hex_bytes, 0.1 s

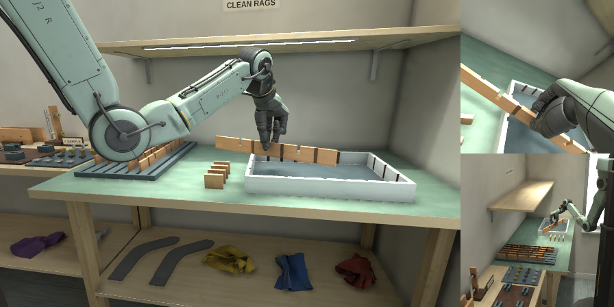R 115 182 724, 1 100 1, 58 -2 82, 2, tips 19 46 149, 31 67 150, 8 67 150, -13 45 71. Base. Camera 295, 0 28 96, 100 2 0

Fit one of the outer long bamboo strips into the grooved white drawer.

6B17F58057F87FC71AFFF800800800800800800800800800800800800800800800
